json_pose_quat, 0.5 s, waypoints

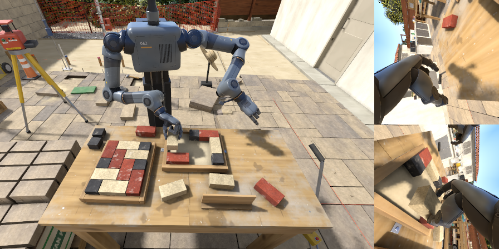R 519 13 110, 53 -11 -84, 33 94 9, 32, tips 17 13 124, 26 78 125, 6 45 64, -14 43 56. L 522 459 176, -11 66 -74, -99 -17 -1, 50, tips 17 -1 123, 28 -92 125, 6 -44 74, -13 -40 67. Base. Camera 1111 -86 759, -70 21 -68, 24 97 4
{"right": {"position": [0.519, 0.013, 0.110], "rotation": [0.281, 0.176, 0.943, -0.003], "gripper": 0.032, "thumb": [0.017, 0.013, 0.124], "index": [0.026, 0.078, 0.125], "middle": [0.006, 0.045, 0.064], "ring": [-0.014, 0.043, 0.056]}, "left": {"position": [0.522, 0.459, 0.176], "rotation": [0.235, -0.714, 0.600, 0.273], "gripper": 0.050, "thumb": [0.017, -0.001, 0.123], "index": [0.028, -0.092, 0.125], "middle": [0.006, -0.044, 0.074], "ring": [-0.013, -0.040, 0.067]}, "base": [0.000, 0.000, 0.000]}

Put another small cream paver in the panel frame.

{"right": {"position": [0.520, 0.016, 0.110], "rotation": [0.284, 0.176, 0.943, -0.004], "gripper": 0.017, "thumb": [0.022, 0.049, 0.115], "index": [0.023, 0.044, 0.114], "middle": [0.006, 0.045, 0.063], "ring": [-0.013, 0.043, 0.056]}, "left": {"position": [0.522, 0.459, 0.178], "rotation": [0.239, -0.709, 0.605, 0.272], "gripper": 0.051, "thumb": [0.017, 0.000, 0.124], "index": [0.027, -0.091, 0.125], "middle": [0.006, -0.044, 0.075], "ring": [-0.013, -0.040, 0.066]}}
